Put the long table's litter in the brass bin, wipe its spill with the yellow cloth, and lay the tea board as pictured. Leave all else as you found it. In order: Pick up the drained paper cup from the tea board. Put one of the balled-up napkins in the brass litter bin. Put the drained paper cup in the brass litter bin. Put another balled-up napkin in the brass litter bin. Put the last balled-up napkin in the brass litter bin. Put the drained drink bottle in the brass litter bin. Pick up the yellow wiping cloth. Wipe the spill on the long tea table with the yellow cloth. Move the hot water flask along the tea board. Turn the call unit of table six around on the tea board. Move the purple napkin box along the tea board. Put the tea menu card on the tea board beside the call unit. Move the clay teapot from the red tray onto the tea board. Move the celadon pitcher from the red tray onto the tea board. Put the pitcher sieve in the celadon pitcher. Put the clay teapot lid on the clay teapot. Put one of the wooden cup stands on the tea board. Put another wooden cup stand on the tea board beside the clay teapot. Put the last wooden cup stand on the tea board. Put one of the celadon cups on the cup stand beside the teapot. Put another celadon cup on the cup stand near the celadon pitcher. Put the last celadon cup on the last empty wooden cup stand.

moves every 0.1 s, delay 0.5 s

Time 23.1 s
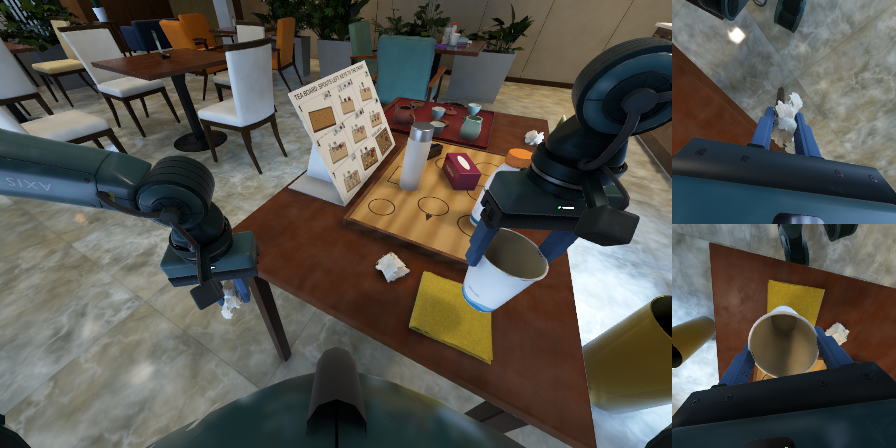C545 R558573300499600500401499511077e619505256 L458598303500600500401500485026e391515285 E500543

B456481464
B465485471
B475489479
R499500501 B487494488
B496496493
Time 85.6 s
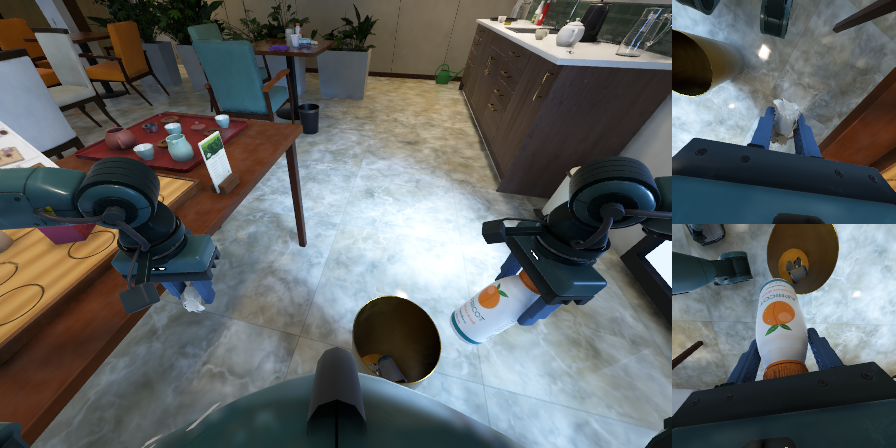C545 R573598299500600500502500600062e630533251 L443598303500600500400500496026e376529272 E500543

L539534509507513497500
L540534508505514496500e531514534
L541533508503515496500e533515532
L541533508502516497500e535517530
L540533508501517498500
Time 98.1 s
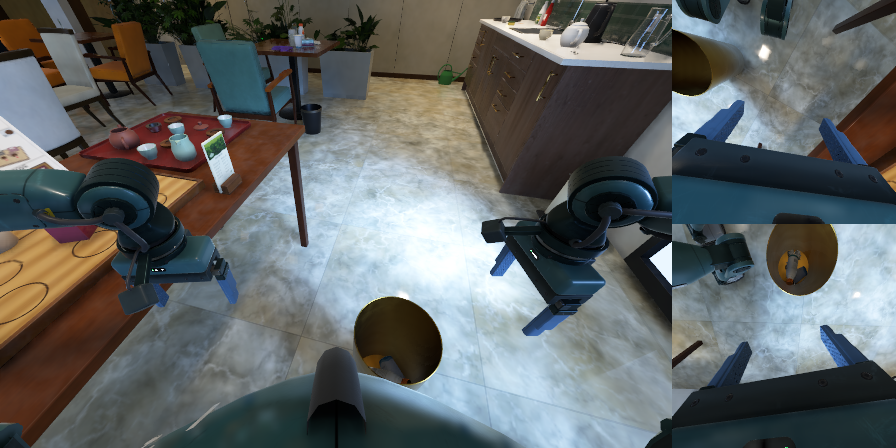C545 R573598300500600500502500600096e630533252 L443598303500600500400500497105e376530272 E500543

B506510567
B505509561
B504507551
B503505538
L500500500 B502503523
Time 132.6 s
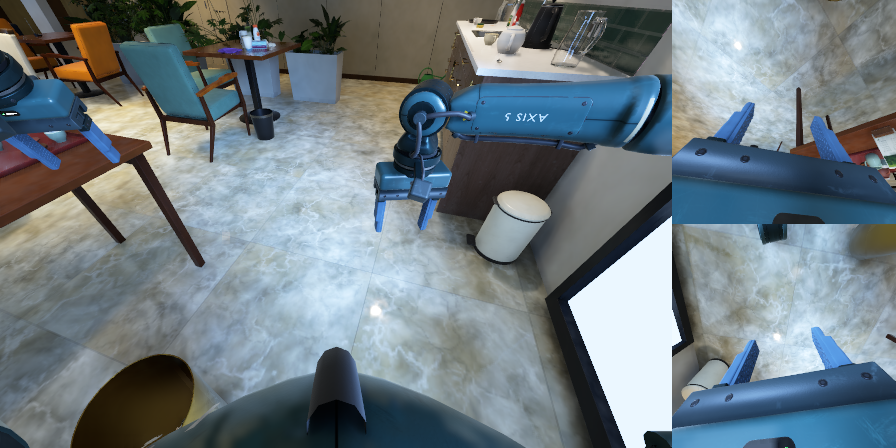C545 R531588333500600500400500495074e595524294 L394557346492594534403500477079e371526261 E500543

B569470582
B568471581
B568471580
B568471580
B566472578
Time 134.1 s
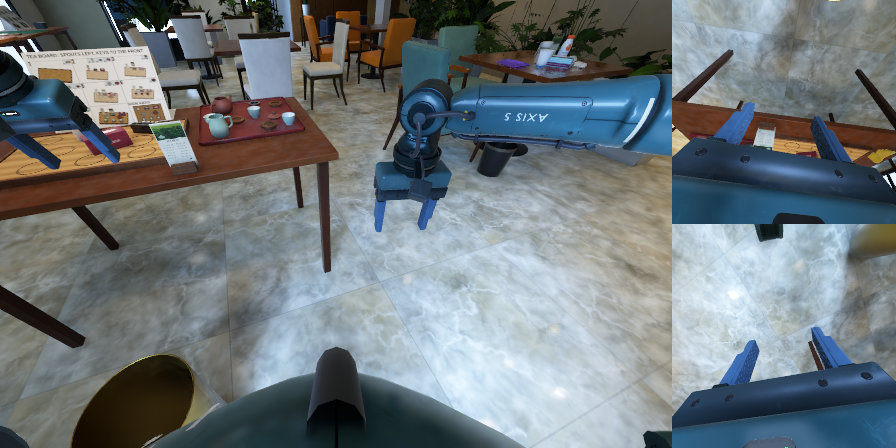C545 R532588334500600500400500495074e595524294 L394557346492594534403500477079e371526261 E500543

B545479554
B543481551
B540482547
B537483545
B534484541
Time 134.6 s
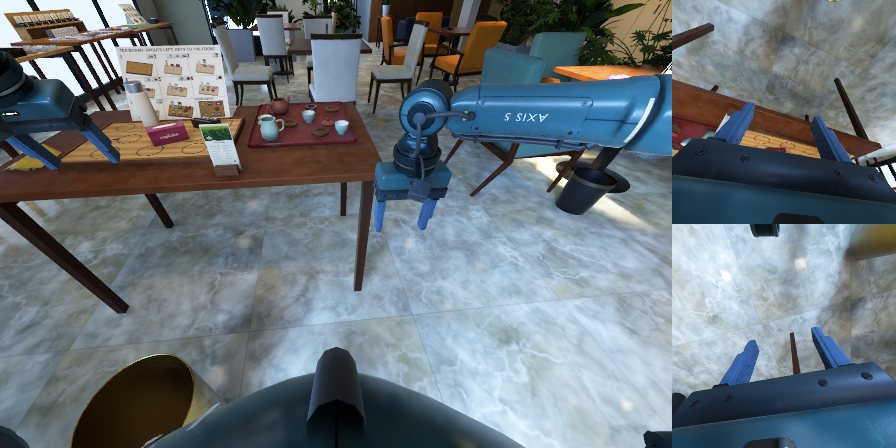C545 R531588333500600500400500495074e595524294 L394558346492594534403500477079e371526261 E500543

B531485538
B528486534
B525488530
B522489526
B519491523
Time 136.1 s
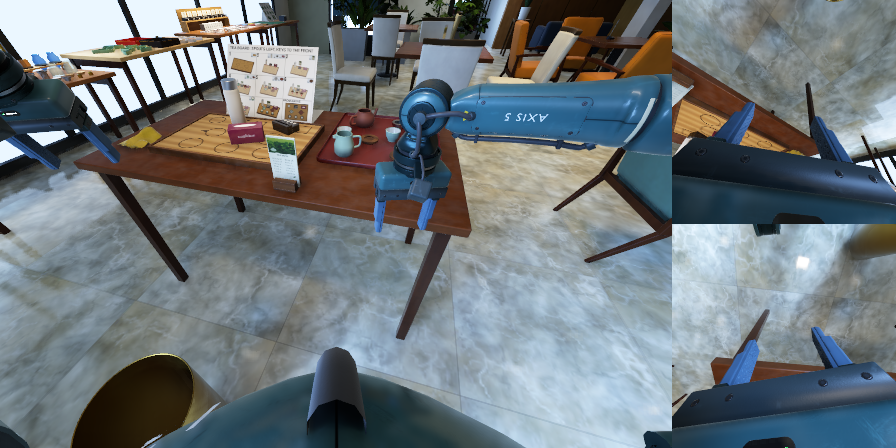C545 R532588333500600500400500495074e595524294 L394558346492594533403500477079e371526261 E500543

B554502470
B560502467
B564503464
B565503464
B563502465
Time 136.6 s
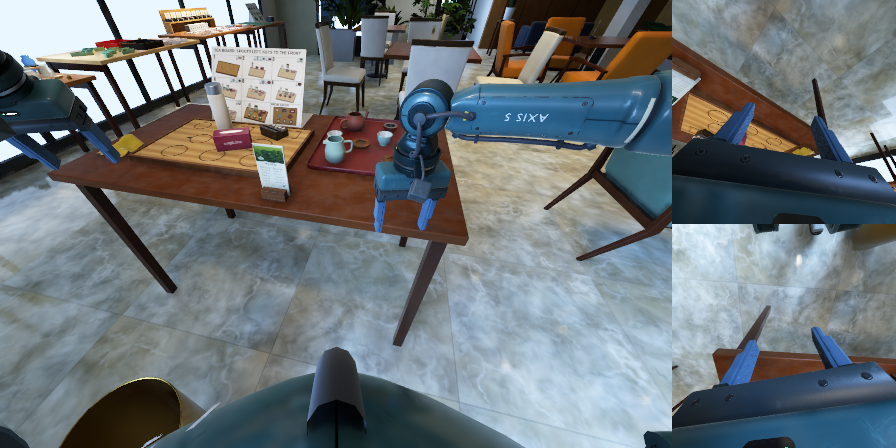C545 R532588334500600500400500495074e595524295 L394557346492594534403500477079e371526261 E500543

B559502467
B553502469
B546502473
B537502479
B526502486
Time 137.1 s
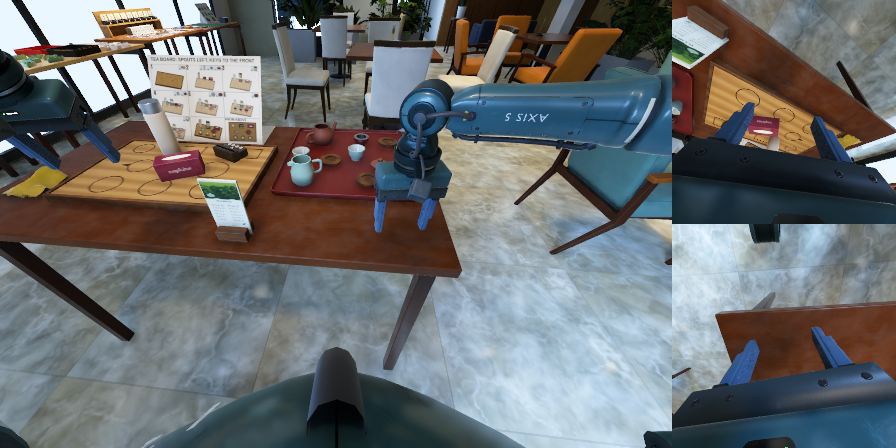C545 R532588333500600500400500495074e596524294 L394558346492594533403500477079e372526261 E500543

B514501492
hold
hold
hold
hold
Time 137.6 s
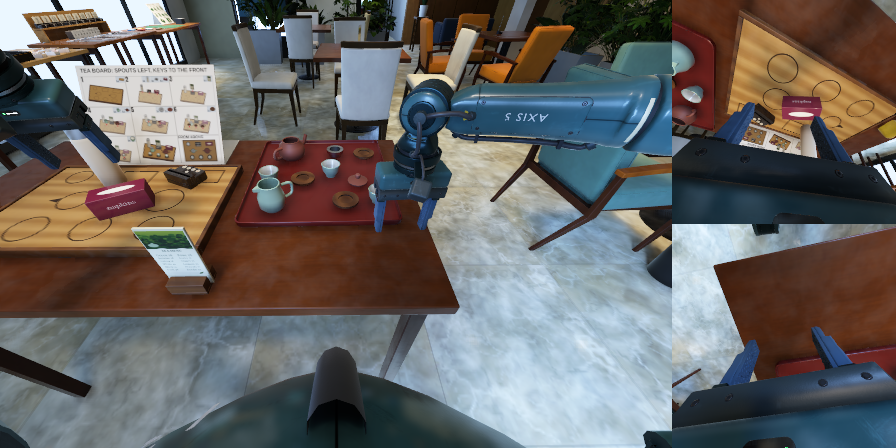C545 R532588333500600499400500495074e595524294 L394558346492594533403500477079e371526261 E500543

hold
hold
hold
B502502500
B507507501
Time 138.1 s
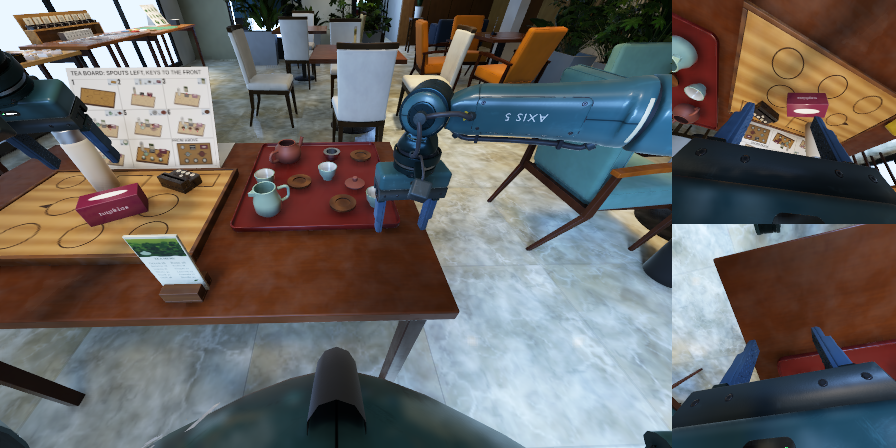C545 R532588333500600500400500495074e595524294 L394558346492594533403500477079e371526261 E500543

B513513501
B518519501
B522523501
B526527502
B530531502
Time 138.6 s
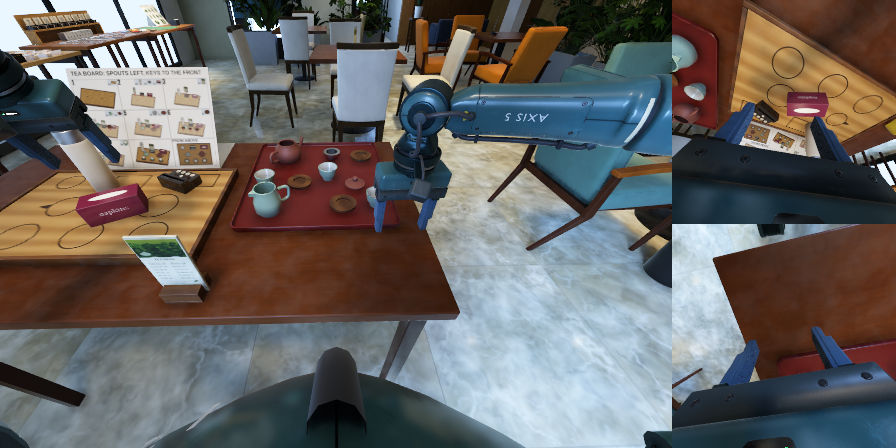C545 R531588334500600500400500495074e595524295 L394557346492594534403500477079e371526261 E500543

B533533502
B534535503
B535536503
B535536503
B534534502
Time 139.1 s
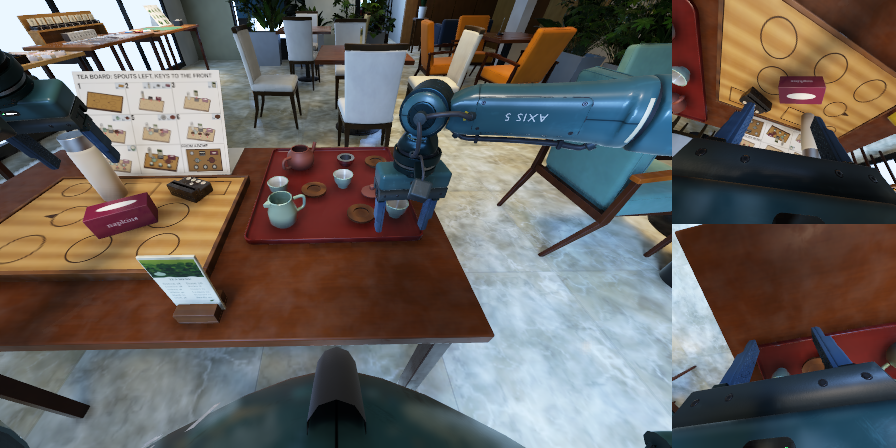C545 R531588334500600500400500495074e595524294 L394557346492594534403500477079e371526261 E500543

B533533502
B530531502
B526527502
B522523502
B518518501
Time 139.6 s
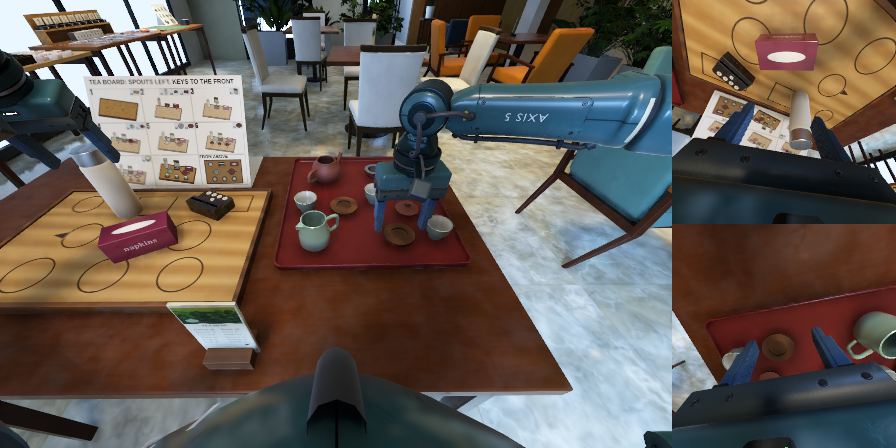C545 R532588333500600500400500495074e595524294 L394558346492594533403500477079e371526261 E500543

B513513501
B508508501
hold
hold
hold
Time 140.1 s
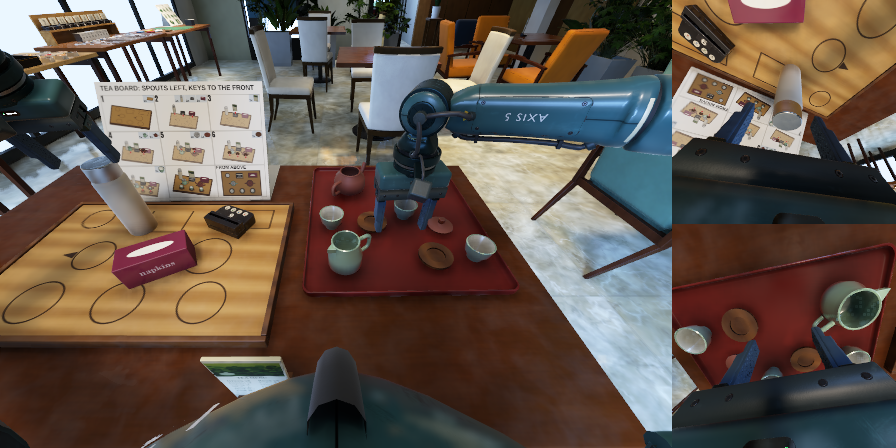C545 R532588333500600500400500495074e596524294 L394558346492594533403500477079e372526261 E500543

hold
hold
L499514505
L498529511
L497536513
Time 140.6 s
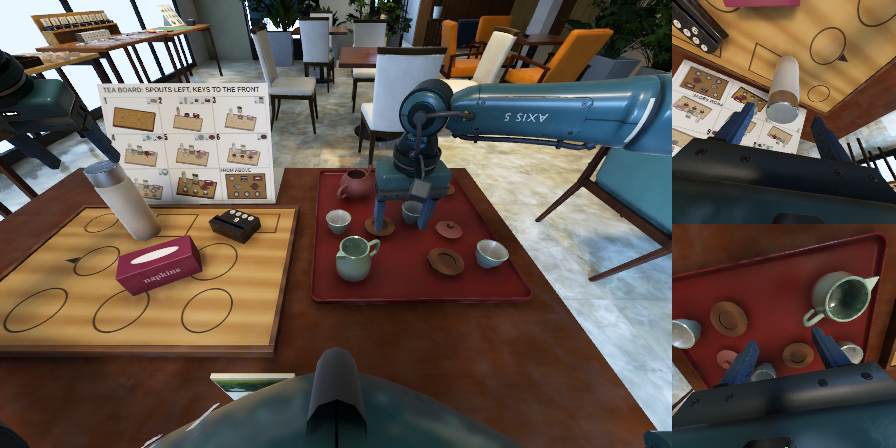C545 R532588333500600500400500495074e595524294 L394557346492594533403500477079e371526261 E500543

L497533512
L498523508
L498514505
L499508503
L500504501
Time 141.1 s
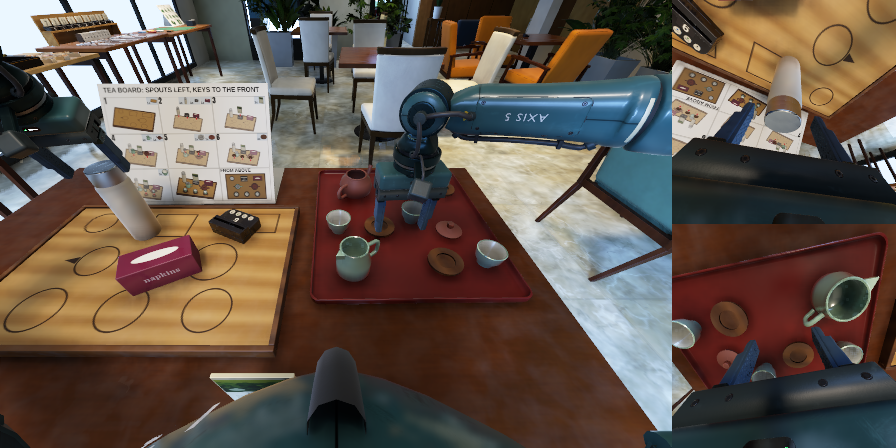C545 R532588333500600500400500495074e595524294 L393568350492594533403500477079e372529263 E500543

hold
L500500500
L500500500500500500471
hold
hold
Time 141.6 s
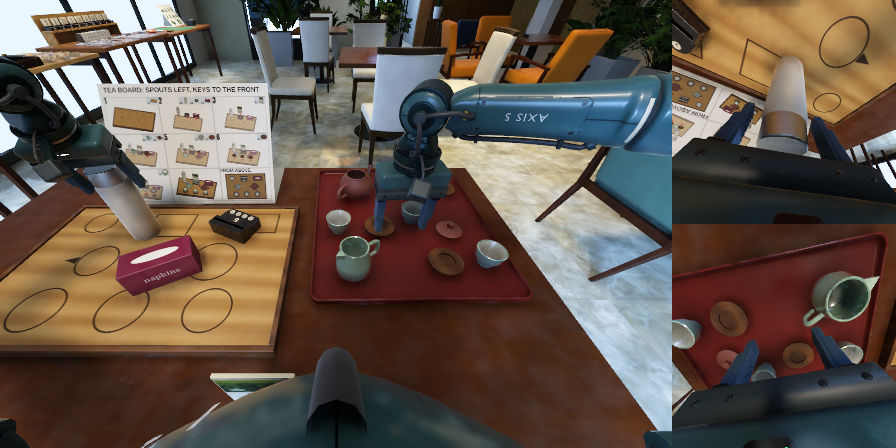C545 R532588333500600500400500495074e595524294 L393575353492594533403500477079e372530264 E500543

hold
hold
hold
hold
L500500500500500500490
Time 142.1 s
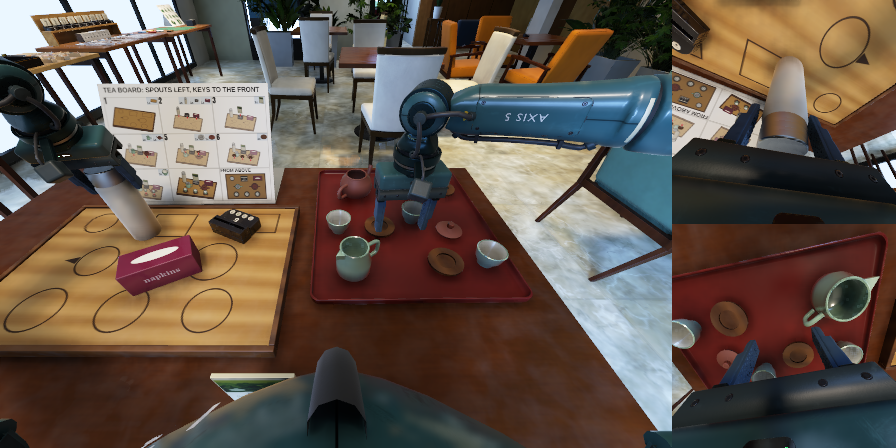C545 R532588333500600500400500495074e595524294 L393575353492594533403500477057e372530264 E500543

hold
hold
hold
hold
L490484503500497500500
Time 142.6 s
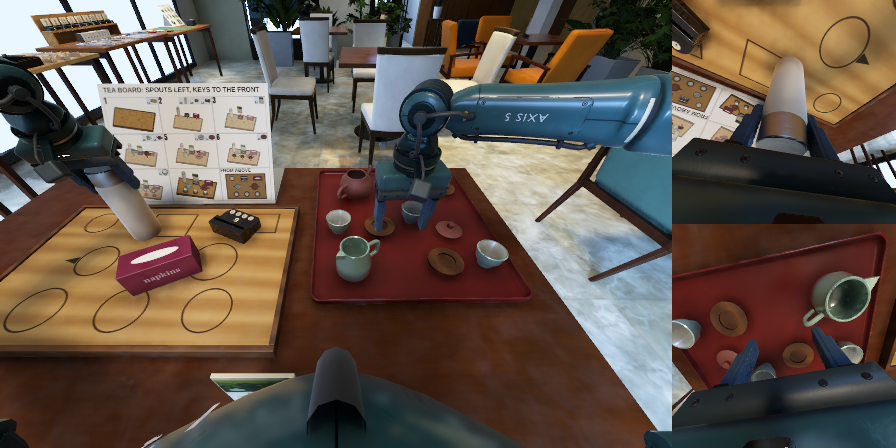C545 R532588333500600500400500495074e595524294 L393575353492594534403500477057e372530264 E500543

L478470506500494499500
L466470509500492499500
L456481510500490500500e505490506
L450488512501488501500
L451490512501489501500
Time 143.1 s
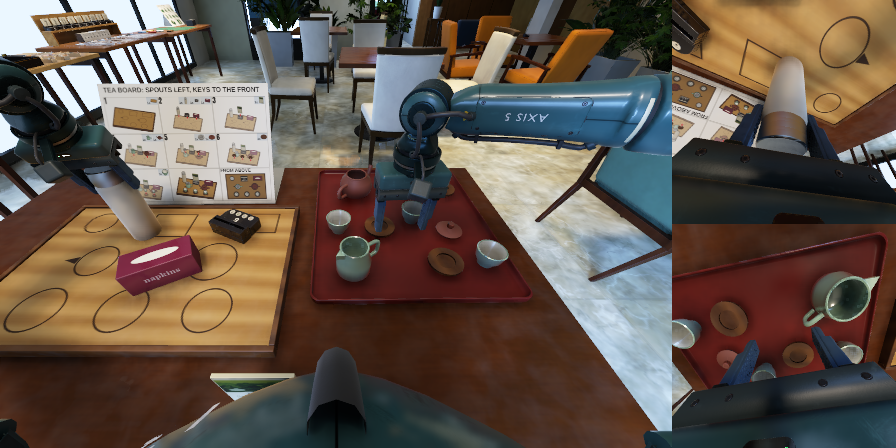C545 R532588333500600500400500495074e595524294 L391574353491594533403500475057e372530264 E500543

L463496509500491501500
L475500506500494501500
L487503503
L494504501500499500500
L497503500
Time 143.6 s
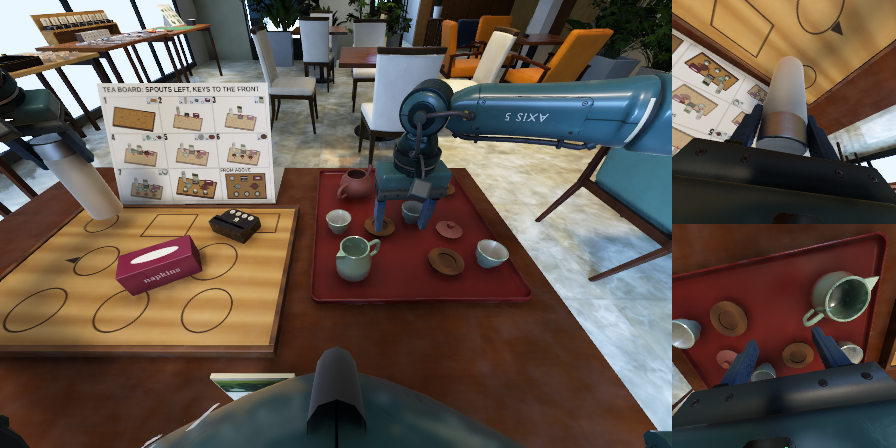C545 R532588333500600500400500495074e595524294 L368564359486594531410501457057e375526269 E500543

hold
L500499500
hold
hold
hold
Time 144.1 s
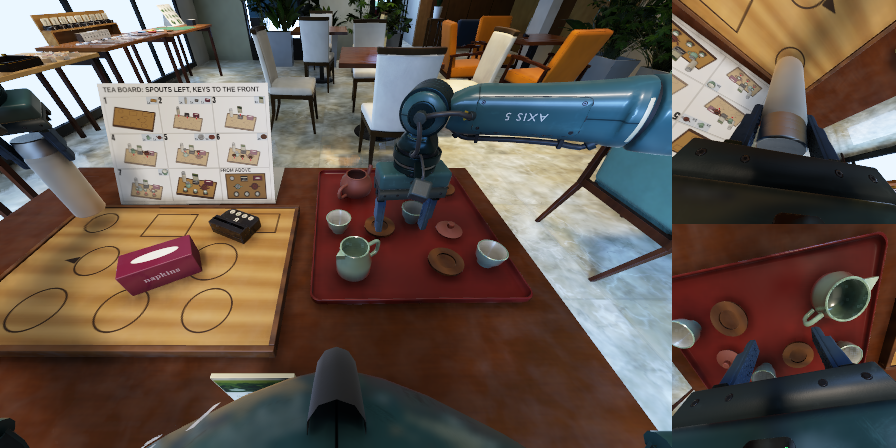C545 R532588333500600500400500495074e596524294 L360566361484594529412500452057e377526272 E500543

hold
L501498500
L502498499
hold
hold
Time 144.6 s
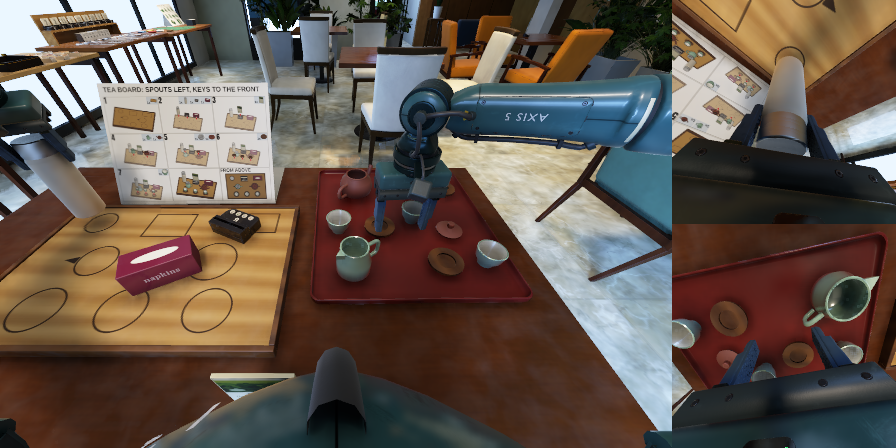C545 R532588333500600500400500495074e595524294 L360566361484594529412500452057e377526272 E500543

hold
L499507500501499501500
L499515500502499501500
L499520500
L500518500501501500500
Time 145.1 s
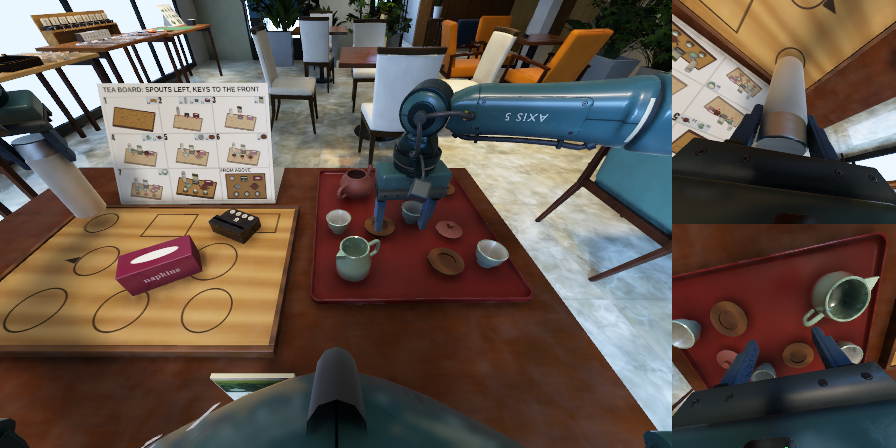C545 R532588333500600500400500495074e595524294 L361566361484594529412500452057e377526272 E500543

L500513500
L500508499
L500503500
L500505500500500500523
hold
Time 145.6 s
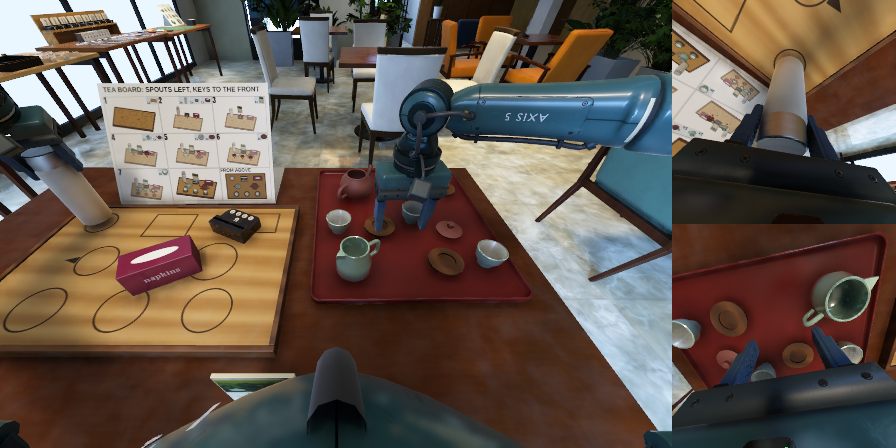C545 R532588333500600500400500495074e596524294 L360574362483593531412500452057e375530270 E500543

hold
hold
hold
hold
hold
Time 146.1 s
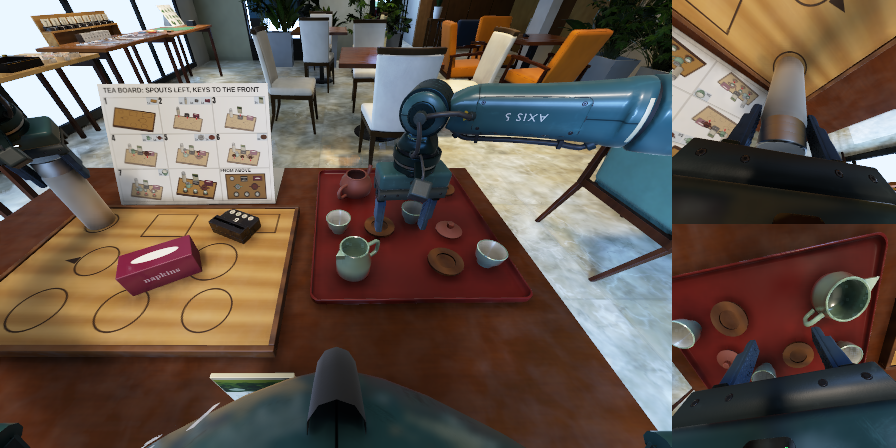C545 R532588333500600500400500495074e595524294 L360577362483593532412500452069e374531270 E500543

hold
L504480493
L510460487499499500500
L521457486498496499500
L532467490496493498503
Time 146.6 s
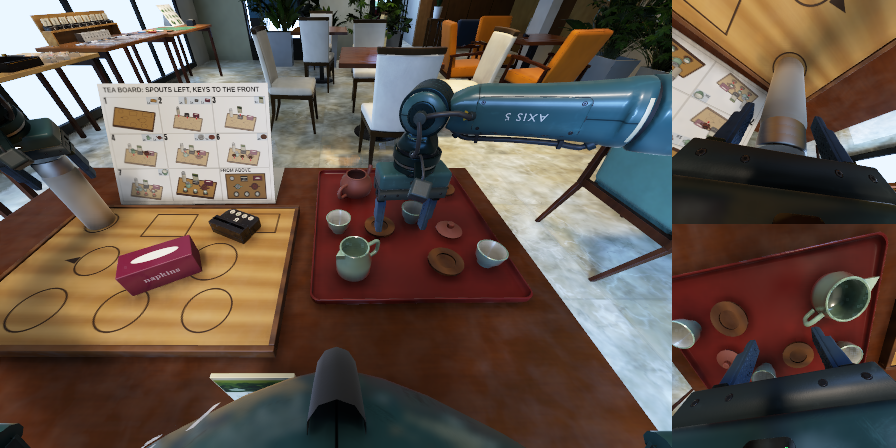C545 R532588333500600500400500495074e595524294 L360577362483593532412500452080e374531270 E500543

L543481494495492497500e508484508
L550491498495491497500
L552497499495490497500
L552501500495490496504
L551505500496490495500
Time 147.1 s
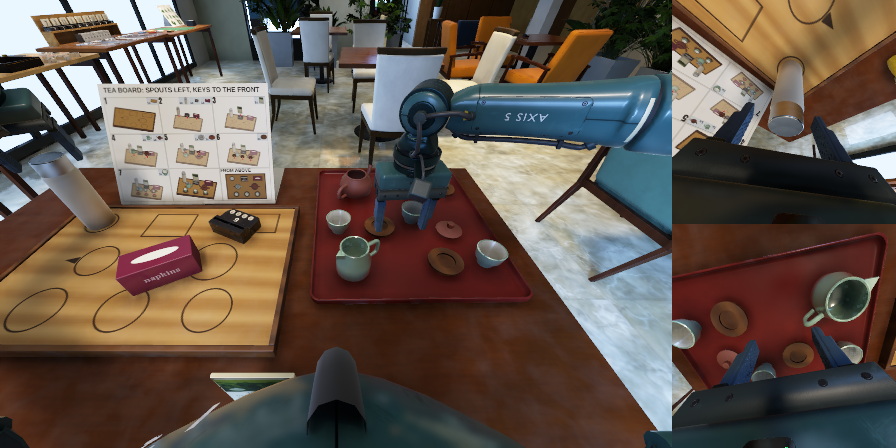C545 R532588333500600500400500495074e595524294 L368561356483594528415500447083e375526268 E500543

L552510500496491495500
L550516500496491495500
L548520499496490495503e515497518
L546524499496490495500
L544527500496491495500
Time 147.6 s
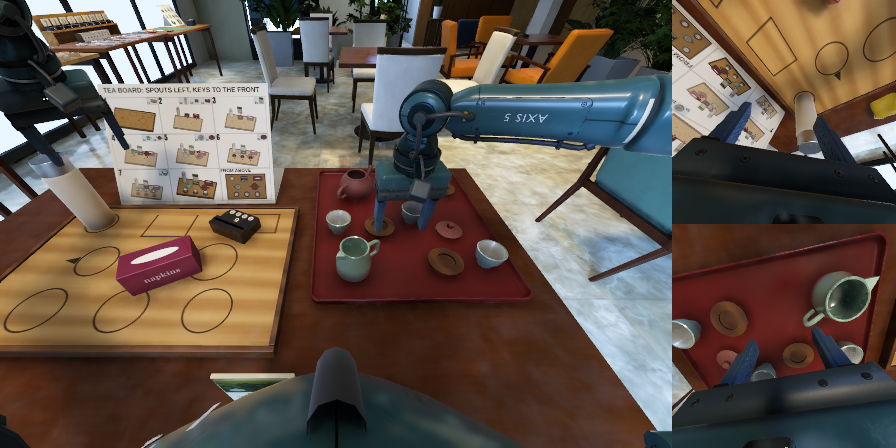C545 R532588333500600500400500495074e595524294 L396559355484597517426500433087e381521276 E500543

L543530500496491495500
L542531500497491495500
L542531500498491495500
L540530500498491494500
L529526500498493495500
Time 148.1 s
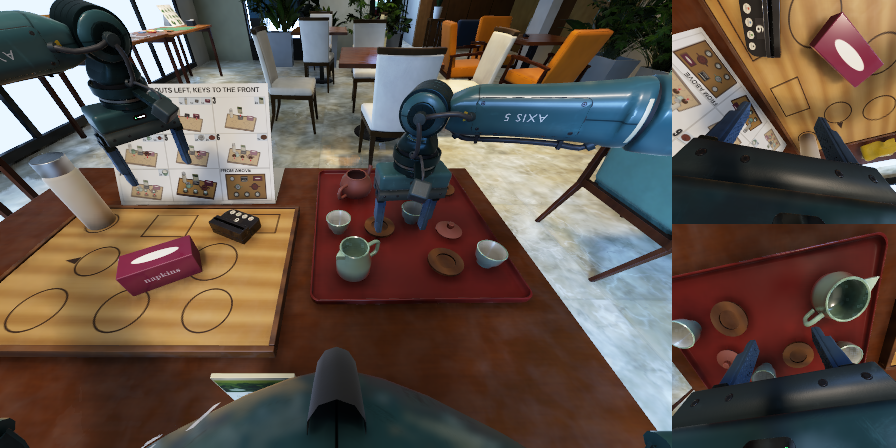C545 R532588333500600500400500495074e595524294 L422571354490599507439499421090e390521286 E500543

L515520500499495497500
L506514500
L502509500500499499500e502501502
L501505500
L500502500
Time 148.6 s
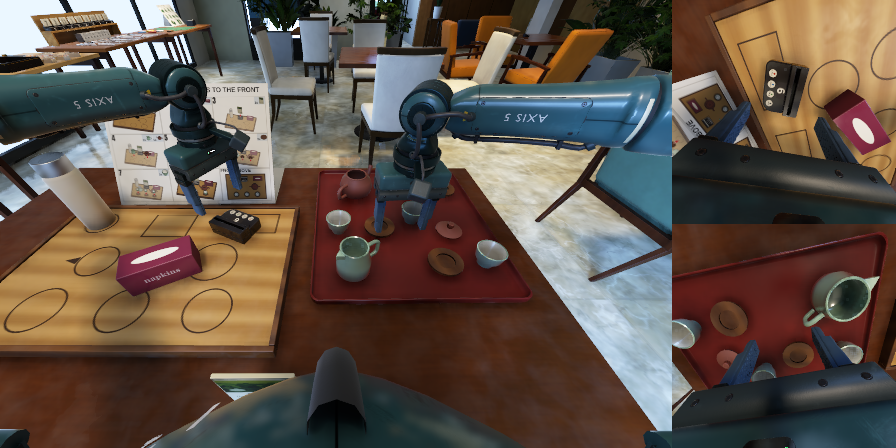C545 R532588333500600500400500495074e595524294 L443587354499600500453500412090e397527295 E500543

hold
hold
hold
L499509500
L498518499
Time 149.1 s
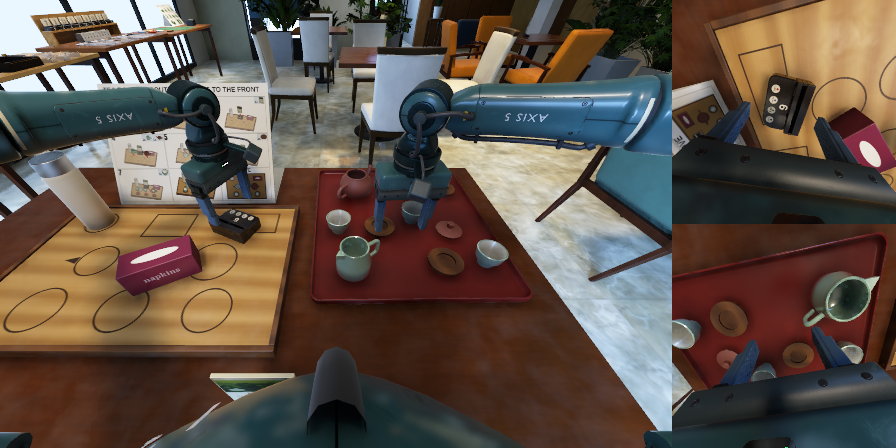C545 R532588333500600500400500495074e595524294 L445591354500600500456500410090e398528295 E500543

L498522499
L499521500500501500500
L500518500
L500513500
L500508500
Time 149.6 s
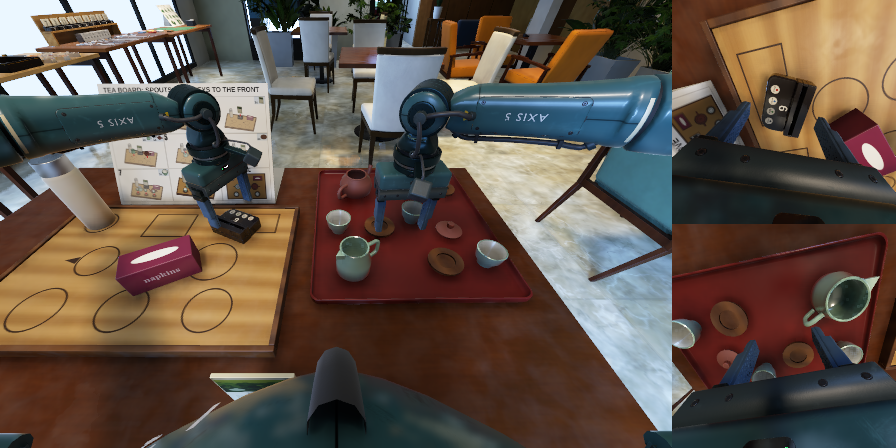C545 R532588333500600500400500495074e595524294 L444595353500600500456500410090e398529296 E500543

L500504500
hold
hold
L500500500500500500470
hold
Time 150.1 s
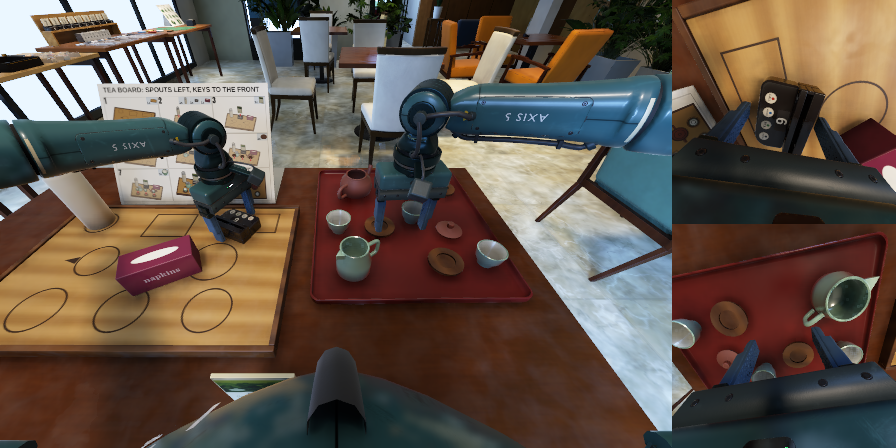C545 R532588333500600500400500495074e595524294 L444604353500600500455500411090e398533296 E500543

hold
hold
hold
hold
hold
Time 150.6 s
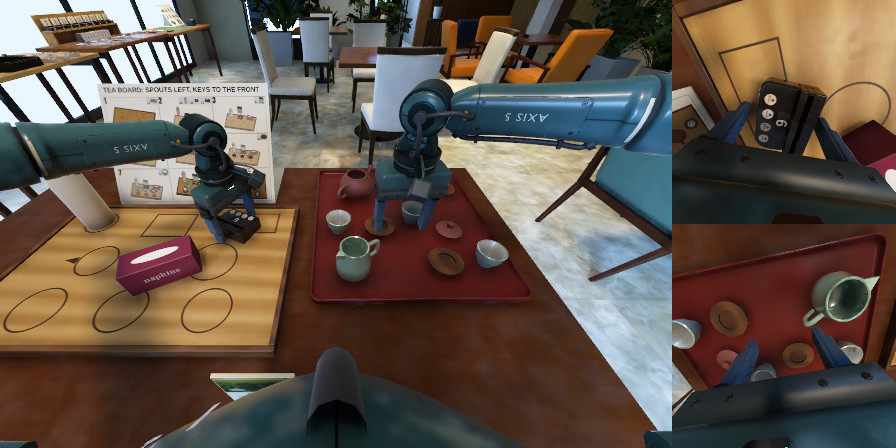C545 R532588333500600500400500495074e595524294 L444604353500600500455500411081e398533296 E500543

hold
L500488500500495500490
L498477500500490500500
L497479500500486500500
L496488500500484500500
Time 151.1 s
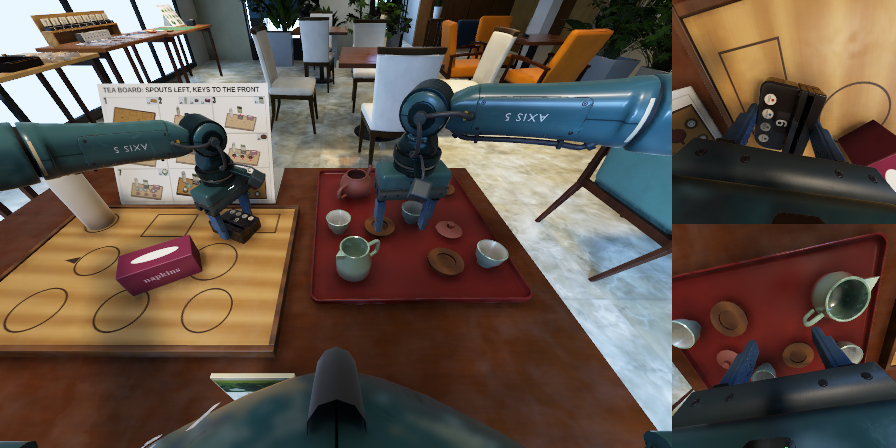C545 R532588333500600500400500495074e595524294 L444604353500600500455500411067e398533296 E500543

L495492501500483500500
L494493501500482500500e499493498
L494493501500482500500
L493494500500482500500
L493495500500482500500
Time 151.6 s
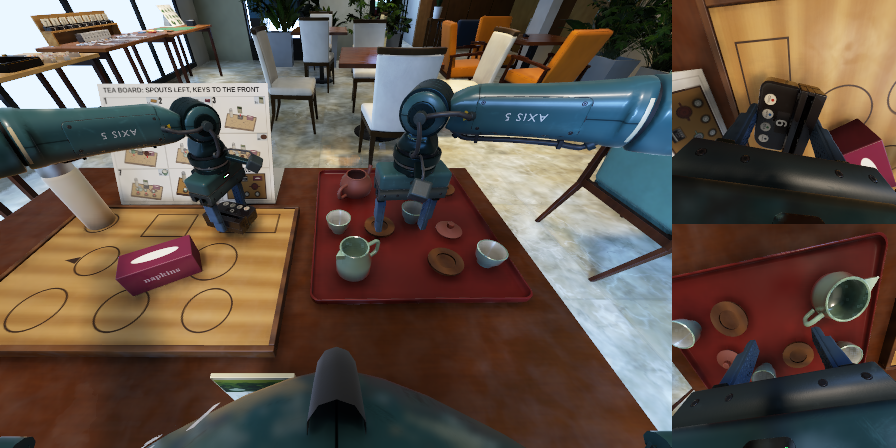C545 R532588333500600500400500495074e595524294 L443597353500600500473500404067e397530295 E500543

L493494501500482500500
L494493501500482500500
L493494501500482500500
L493495500500483500500
L493495500500483500500
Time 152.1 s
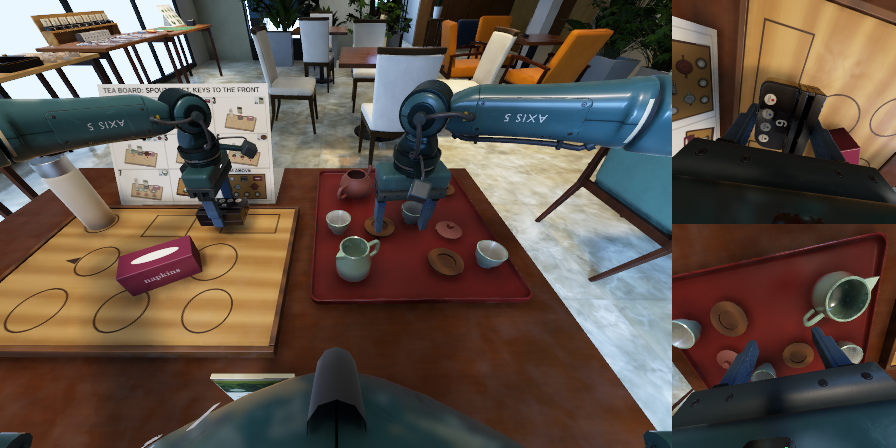C545 R532588333500600500400500495074e595524294 L439594354500600500508500400067e396528294 E500543

L493494501500482500500
L492494501500482500500
L493495500500482501500
L493495500500482501500
L493495501501483500500e499494497
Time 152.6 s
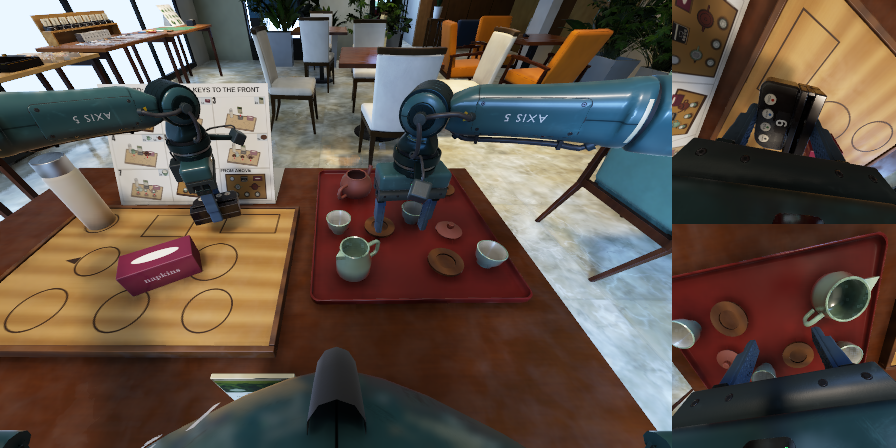C545 R532588333500600500400500495074e595524294 L436591354500600500540500408067e394527292 E500543

L492496501501483500500
L493495501500482500500
L492495500500482500500
L492496501500482500500
L492496501500482500500
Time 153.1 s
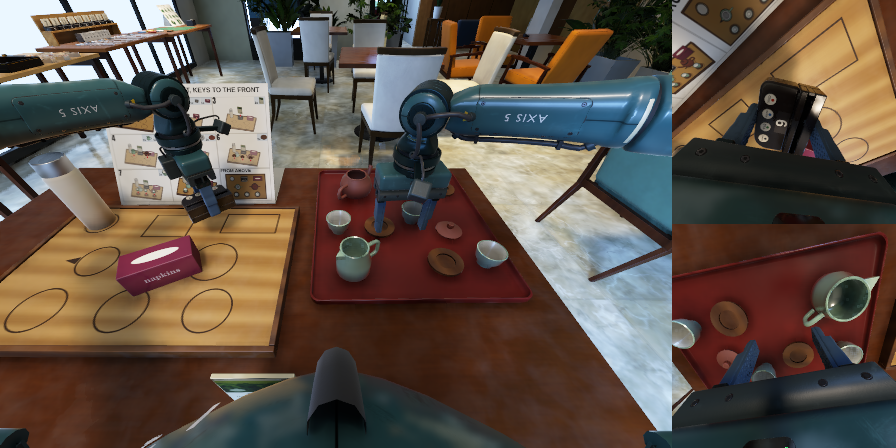C545 R532588333500600500400500495074e595524294 L432588355500600500569500427067e393525291 E500543

L492496501500482500500
L492496500500482500500
L492497500500483500500
L492497501500483500500
L492497501500482500500
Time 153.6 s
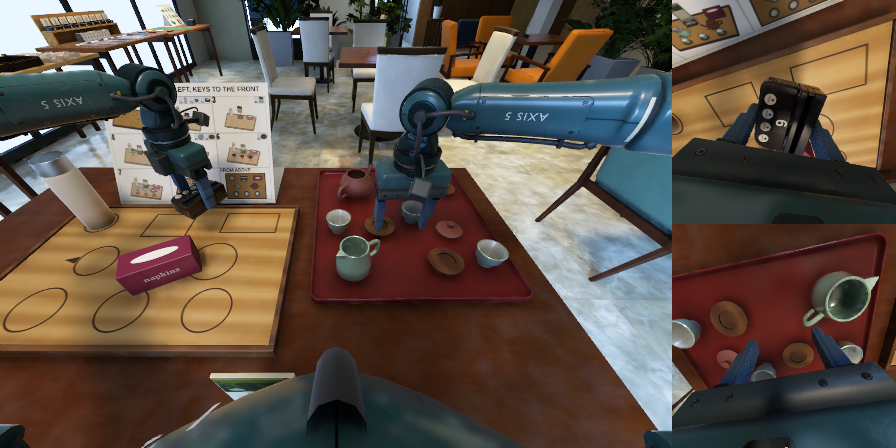C545 R532587333500600500400500495074e595524294 L427586355499600500589500455067e392524290 E500543

L492498500500482500500
L491498500500482500500
L491499501500482500500
L491499501501482500500e498496497
L491500501501482500500
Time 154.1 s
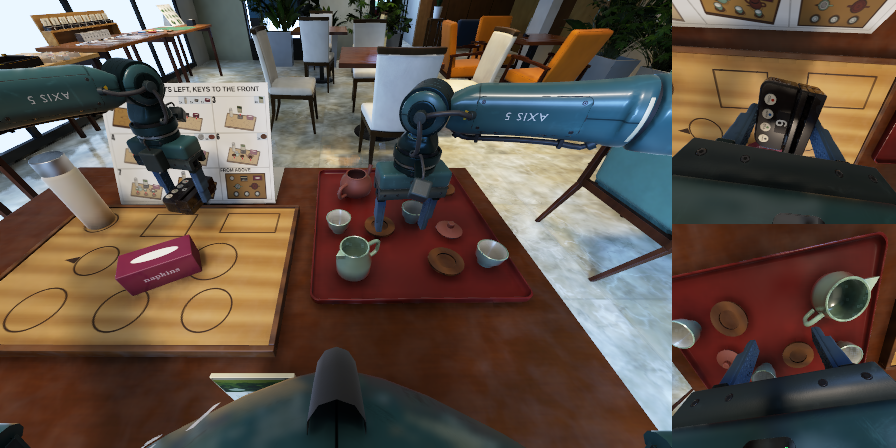C545 R532588333500600500400500495074e595524294 L423584356500600500599500488067e391523288 E500543

L492500501500483500500
L492501501500483500500
L492501500500482500500
L491501500500482500500
L492503501500482500500
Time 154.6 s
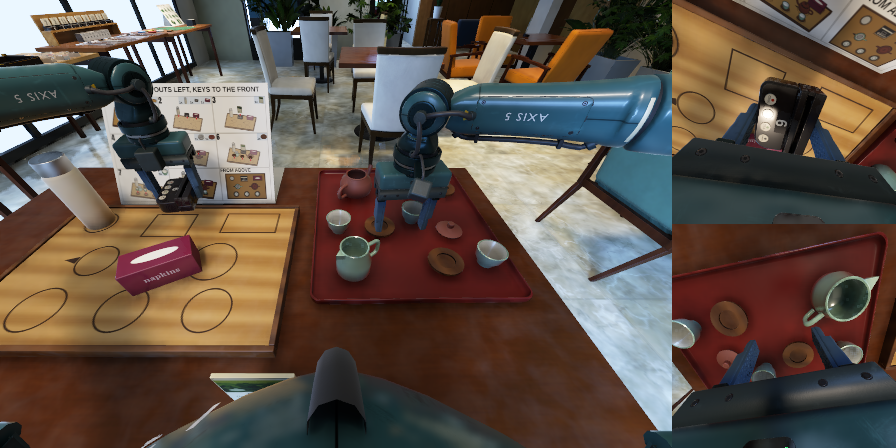C545 R532588333500600500400500495074e595524294 L418584356500600500598500522067e390523287 E500543

L492503501500482500500
L492503500500482500500
L492503500500483500500
L492504501500483500500
L492503501501482500500
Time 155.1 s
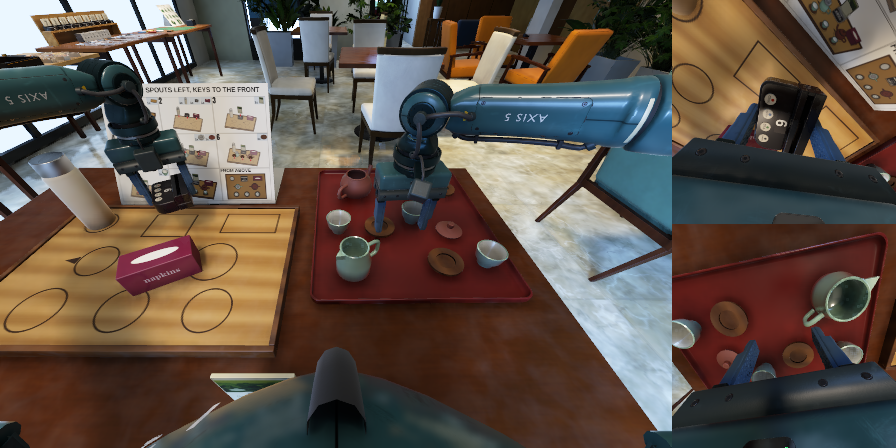C545 R532588333500600500400500495074e595524294 L414585357500600500585500553067e389523286 E500543

L493503501501482500500
L493503501500482500500
L492504501500482500500e501497500
L493504500500483500500e500499500
L494503500500482500500
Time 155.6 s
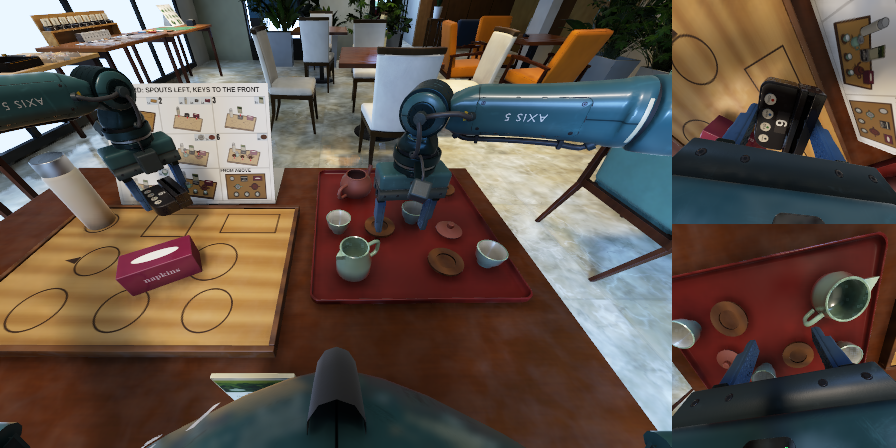C545 R532588333500600500400500495074e595524294 L409587357500600500562500579067e388524286 E500543

L494506500500482500500
L495507501500482500500
L496507500500483500500
L498505500500487500500
L499504500500492500500
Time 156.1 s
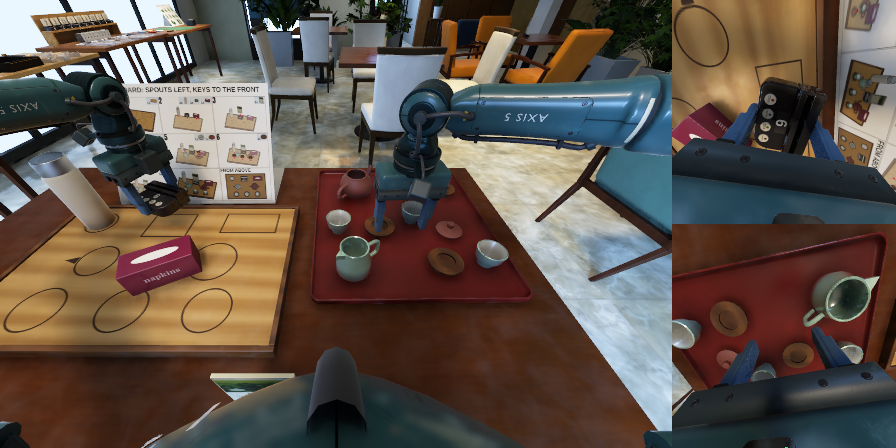C545 R532588333500600500400500495074e595524294 L405589357500600500532500595067e388524285 E500543

L499504500500495500500
L499504500500497500500
L500503500
L500502500
hold
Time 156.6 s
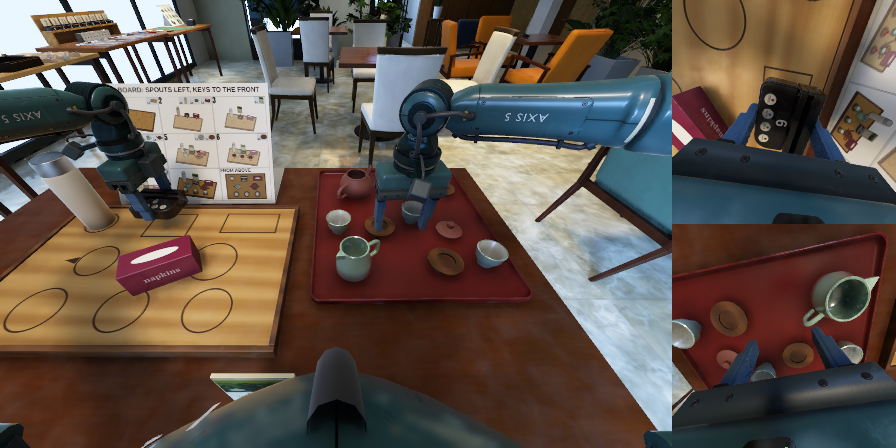C545 R532588333500600500400500495074e595524294 L403593358500600500505500600067e387526286 E500543

hold
hold
L500507500
L500515499501500499500
L500519499
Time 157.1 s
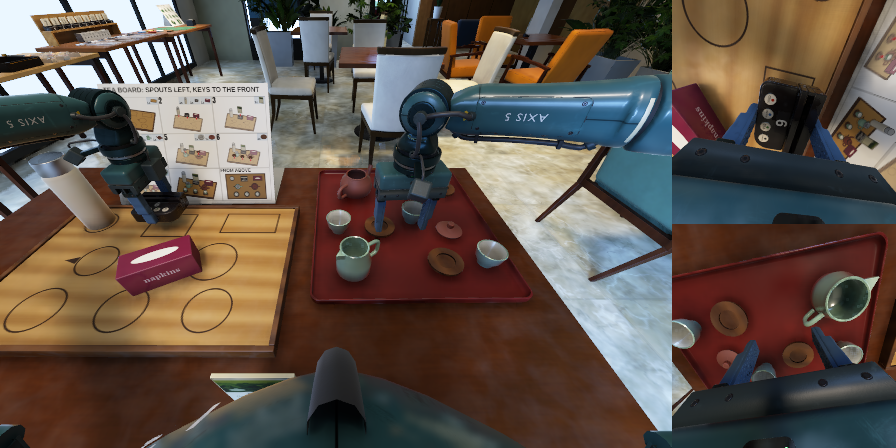C545 R532588333500600500400500495074e595524294 L403595358500600499502501600067e387526286 E500543

L501517499
L501512500
L500508500
L500505500
L500503500500500500522
